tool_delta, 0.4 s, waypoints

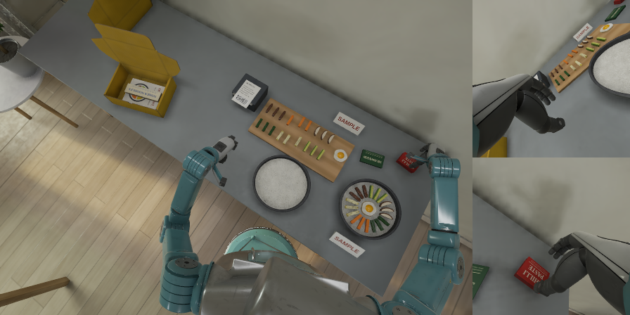R 666 995 261, 0 100 0, 69 0 72, 67, tips 15 6 125, 21 88 125, 4 88 125. L -72 918 268, 3 100 5, -54 5 -84, 42, tips 15 -19 124, 21 -75 125, 4 -76 125. Base. Camera 1066, -4 96 26, 100 5 0

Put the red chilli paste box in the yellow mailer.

R500498554499500499501t500500500i500500500m500500500 L500500500500500500501t500500501i500499500 B500500500
